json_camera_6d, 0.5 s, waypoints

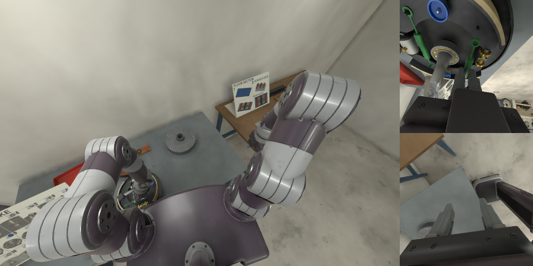R 270 93 679, 0 59 81, 17 80 -58, 54. L -343 356 722, -43 71 57, 49 71 -51, 11. Base. Camera 914, 0 -59 -81
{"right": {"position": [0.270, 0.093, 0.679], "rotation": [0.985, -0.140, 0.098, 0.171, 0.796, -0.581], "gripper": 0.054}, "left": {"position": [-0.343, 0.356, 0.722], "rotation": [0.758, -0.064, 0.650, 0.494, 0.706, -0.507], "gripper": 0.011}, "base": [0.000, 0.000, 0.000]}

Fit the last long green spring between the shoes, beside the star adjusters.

{"right": {"position": [0.269, 0.092, 0.679], "rotation": [0.985, -0.143, 0.099, 0.174, 0.797, -0.578], "gripper": 0.054}, "left": {"position": [-0.339, 0.369, 0.747], "rotation": [0.758, -0.064, 0.649, 0.494, 0.706, -0.507], "gripper": 0.000}, "base": [0.000, 0.000, 0.000]}
